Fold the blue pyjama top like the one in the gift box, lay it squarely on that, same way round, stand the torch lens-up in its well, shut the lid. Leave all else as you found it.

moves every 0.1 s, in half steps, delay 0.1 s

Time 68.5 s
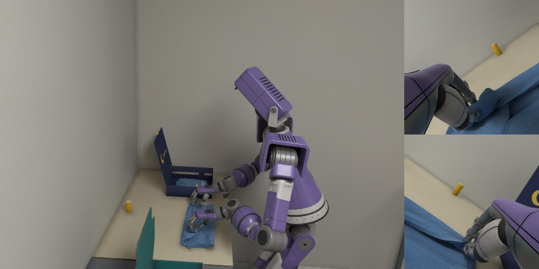C519 R506740673456590505411456509000t516541623i522554626m504551625r488547622e605694717 L505737611456590505589544490000t516458622i522443625m504444624r487448622e578698536

hold
R500500500
hold
Lt500493498
R502500500t500509497i498493497m500498499r500502500 Lt500494498i499506498m500502500
Rt499503499i499497499m500501500r500506500 Lt500495499i499505498
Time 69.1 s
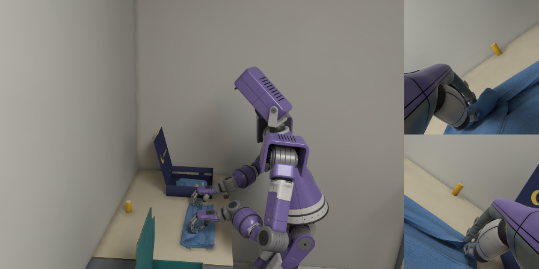C519 R506741673455589505411455509000t516541623i522554626m504551625r488547622e606694717 L506738611455589505589545490000t516458622i521443625m504444624r487448622e578698536

R504498499500500498500t499494501i499505500m500508501r500510500 L502498500500500498500t500497499i499504499m500501500r500498500
R504498501t499497501i500501500m500504501r500507500 Lt500502501i500501500m500499500r500496500
R506498501500500498500t500491501i500507499m500509500r500509500 L504496499500500498500t499510501i500494500m500493500r500489500
R506500499499500496500t500498501i500501500m500501500r500503500 L504496499499500496500t499506501i500498500m500497500r500495500
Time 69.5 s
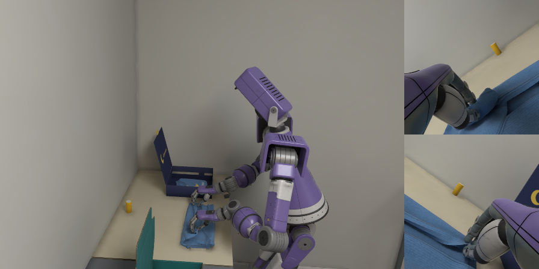C519 R507740673456590505411455509005t515537624i521557626m504557626r488556622e606694717 L506738611456590505589544490002t516460623i521443625m504443625r487445622e578698536

R506498499499500496500t500494500i500506500m500506500r500507500 L506496499t500510501i500493500m500494500r500492500
R506496499499500496500t500499500i500501500m500501500r500502500 L506496499499500496500t500503500i500498500m500498500r500498500
R508496499499500496500t500494500i500506500m500506500r500507500 L506496499499500496500t500508500i500493500m500493500r500493500
R508496499499500496500t500499500i500501500m500500499r500501500 L506494499499500496500t500502500i500498500m500498500r500498500
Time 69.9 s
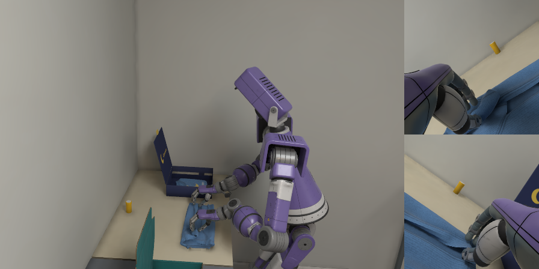C519 R509740673459591505410458509016t515532625i521562625m504562625r488563622e606693718 L508737610459591505590542490019t515470624i521436625m504436625r487436622e578697535

R508494499499500496500t500494500i500506500m500505500r500505500 L508490499499500496500t500506500i500494500m500494500r500494500
R508490499499500496500t500499500i500501500m500501500r500499500 L508488501499500494500t500502500i500498500m500498500r500498500
R508482499499500494500t500494500i500506500m500506500r500505500e492488515 L510484500499500494500t500507500i500493500m500493500r500493500
R508476501499500494500t500499500i500501500m500501500r500501500 L510480500499500494500t500502500i500498500m500498500r500498500
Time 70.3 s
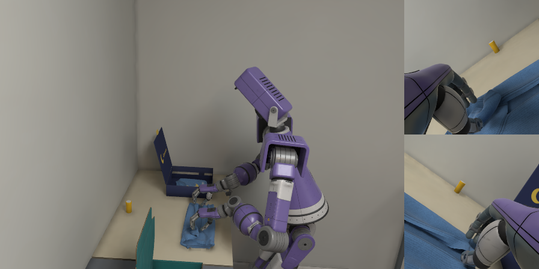C519 R511738672462592504408461510024t515528625i521566625m504566625r488566622e606691720 L509734610462592504592538490029t515475624i521431625m504431625r487431622e578697535

R506470499499500492500t500494500i500506500m500506500r500506500 L510476498499500494500t500507500i500494500m500494500r500494500
R506470499499500492500t500492500i500507500m500508500r500508500 L506474499499500492500
R502468500501500492500i500507500m500507500 L502472500499500492500e481494497
R498470500501500492500t500500499i500499500m500499500r500500499 L498470498499500492500e475494498
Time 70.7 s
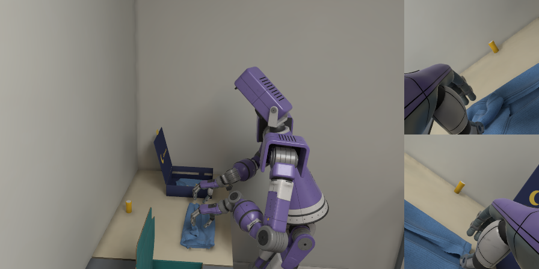C519 R512731672466594504406466510040t515520625i521574625m504574625r488575622e604689723 L511729610467594504594534490041t515481624i521425625m504425625r487425622e576696534

R494466501498500490500t500498500i500502500m500501500r500502500 L494466499498500490500i500499500m500499500r500499500
R494464501498500488500t500499500i500501500m500501500r500501500 L492466499500500488500i500499500
R492464501498500490500t500497500i500503500m500503500r500503500 L488464500500500490500
R492466499498500490500t500499500i500501500r500501500 L488466498498500490500t500501500i500499500m500499500r500499500
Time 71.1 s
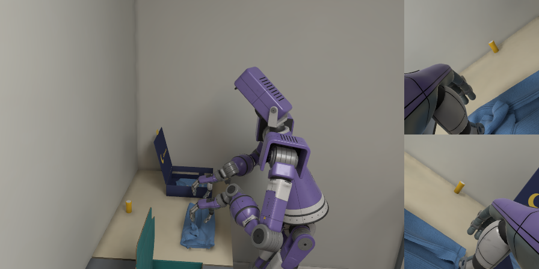C519 R511725672473596503404472510041t515519625i521575625m504575625r488576622e600688724 L510723610473596503596527490043t515482624i521424625m504424625r487424622e572696534

R492470499499500492500t500499500i500501500m500501500r500501500 L490470498499500492500
R494478501501500492500 L492476499499500492500
R496486501 L494486501
R498494500500500498500
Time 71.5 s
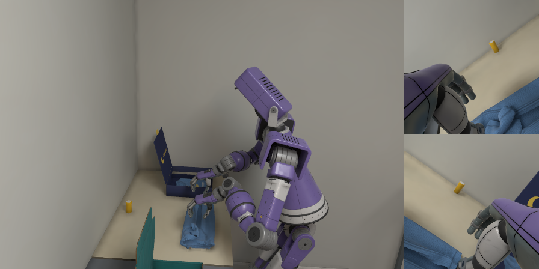C519 R510720672478598503403478510044t515518625i521576625m504576625r487577622e595687725 L508717610478598503597522489044t515483624i521424625m504423625r487423622e567695536

L500500500
hold
hold
L494504503501500492500
L486510504502500484500
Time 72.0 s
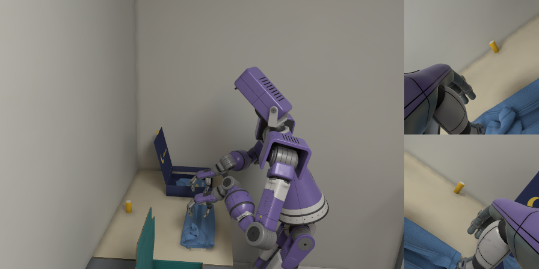C519 R510719672478598503403478510044t515518625i521576625m504576625r487577622e595687725 L508717610479598503597521489044t515483624i521424625m504423625r487423622e566695537

L481514507503500477500
L477518510504500471500
L476522512503500467500
L474526512505500465500
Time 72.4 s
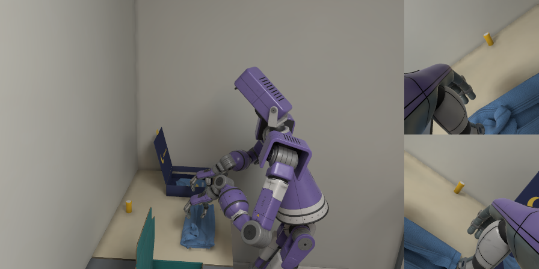C519 R510720672478598503403478510044t515518625i521576625m504576625r487577622e595687725 L505721611497600504599503490044t515483624i521424625m504423625r487423622e560695542

L476526512505500467500
L479526509503500469500
L483526509502500475500
L489526506502500484500e484496513
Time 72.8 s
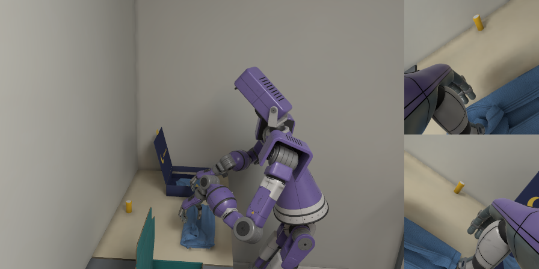C519 R510720672478598503403478510044t515518625i521576625m504576625r487577622e595687725 L501726614521598507597480489044t515483624i521424625m504423625r487423622e554695547

L494524503
L498526500
L502526500500500500500
L504528499
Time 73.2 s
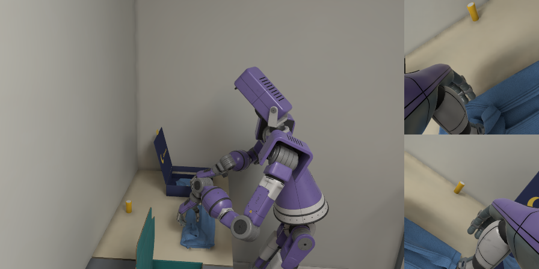C519 R510720672478598503403478510044t515518625i521576625m504576625r487577622e595687725 L500731615526596507596475489044t515483624i521424625m504423625r487423622e554695548

L504526499
L504524499
L504518499
L506512499
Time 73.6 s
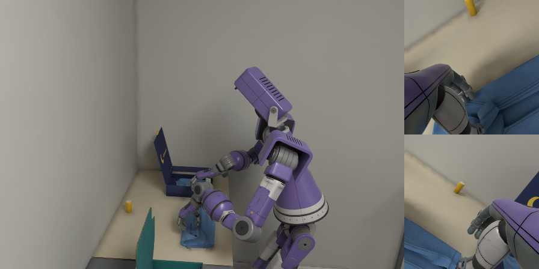C519 R510720672478598503403478510044t515518625i521576625m504576625r487577622e595687725 L501737614526596507596475489044t515483624i521424625m504423625r487423622e556696548

L508506499
L510502498
L512500500
L516500500
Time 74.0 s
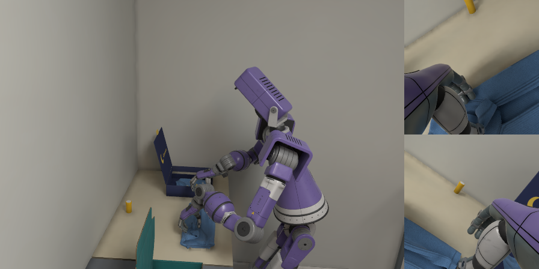C519 R510720672478598503403478510044t515518625i521576625m504576625r487577622e595687725 L502738614526596507596475489044t515483624i521424625m504423625r487423622e557696547

L520500497
L524500496
L524500496
L526500498
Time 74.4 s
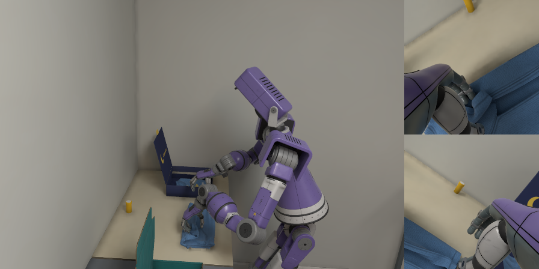C519 R510720672478598503403478510044t515518625i521576625m504576625r487577622e595687725 L507738614525596507596475489044t515483624i521424625m504423625r487423622e561697545

L526500498
L526500498
L526502498
L526502498
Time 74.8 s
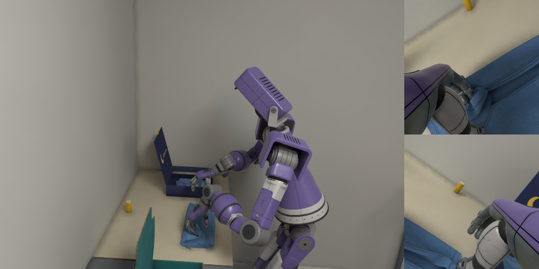C519 R510720672478598503403478510044t515518625i521576625m504576625r487577622e595687725 L512738613525596507596475489044t515483624i521424625m504423625r487423622e564698543

L524500496
L524500496
L524500498
L526500498
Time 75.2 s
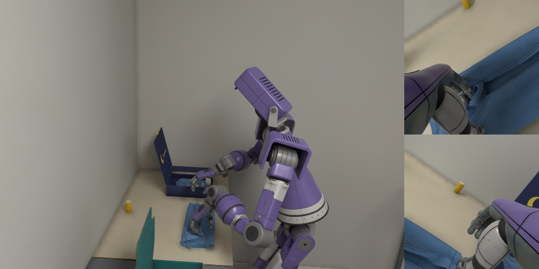C519 R510720672478598503403478510044t515518625i521576625m504576625r487577622e595687725 L516738613525596507596475489044t515483624i521424625m504423625r487423622e566698542

L526500498e510498488
L526500498
L524500496
L524500496
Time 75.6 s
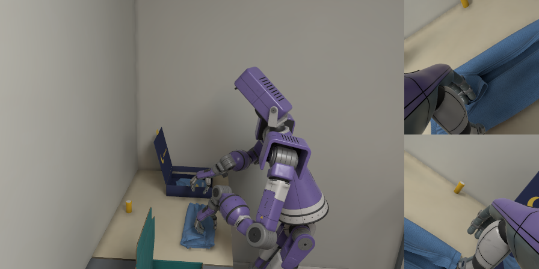C519 R510720672479598503403478510044t515518625i521576625m504576625r487577622e595687725 L522738612525596507596475489044t515483624i521424625m504423625r487423622e570698539

L522502499
L522502499
L518500497
L514500498
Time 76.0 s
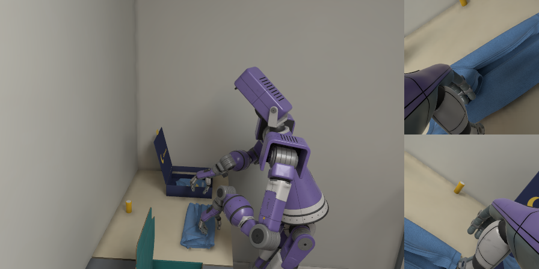C519 R510720672478598503403478510044t515518625i521576625m504576625r487577622e595687725 L527738612526596507596475489044t515483624i521424625m504423625r487423622e572698538

L512496498
L510492498
L508484499
L508478501
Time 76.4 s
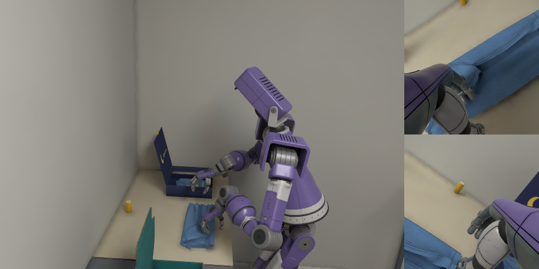C519 R510720672478598503403478510044t515518625i521576625m504576625r487577622e595687725 L529737611525596507596475489044t515483624i521424625m504423625r487423622e573698538

L508472499
L506472499
L504476499
L502478502
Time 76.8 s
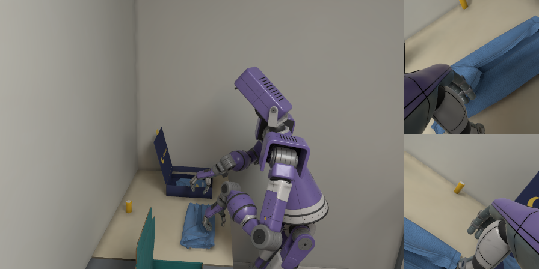C519 R510720672478598503403478510044t515518625i521576625m504576625r487577622e595687725 L531731611525596507596475489044t515483624i521424625m504423625r487423622e572698538

hold
L500494500
hold
hold
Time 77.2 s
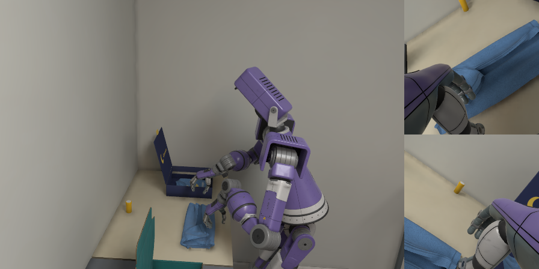C519 R510720672478598503403478510044t515518625i521576625m504576625r487577622e595687725 L531729611525596507596475489044t515483624i521424625m504423625r487423622e572698538

R500500490500496498500t500499500i500501500m500501500r500501500 L497494490500502502500t500502500i500498500m500499500r500498500
R499500482500492498500t500498500i500502500m500502500r500502500 L491486479499504504500t500503500i500497500m500497500r500497500
R500502474500490498500t500495500i500505500m500505500r500505500 L485480466495508507500
R501504469501488496500t501498500i500502500m500502500r500502500 L482474460495510509500t500502500i500498500m500497500r500498500
